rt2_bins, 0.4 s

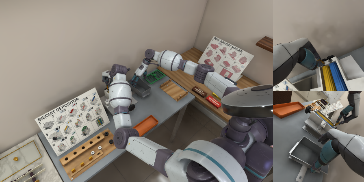R 847 -241 959, 7 -1 -100, 0 100 -1, 114, tips 21 -9 153, 34 125 155, 9 125 155. L 908 36 1039, 3 11 -99, -99 -12 -5, 0, tips 22 -46 153, 25 -69 155, 9 -56 79. Base. Camera 27 564 2052, 50 -47 -73, -66 -75 4

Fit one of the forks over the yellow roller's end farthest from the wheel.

0 128 128 128 128 128 128 13 128 128 128 128 128 128 128 128 128 128 128 123 128 128 128 255 129 127 128 128 128 128 128 128 128 128 128 128
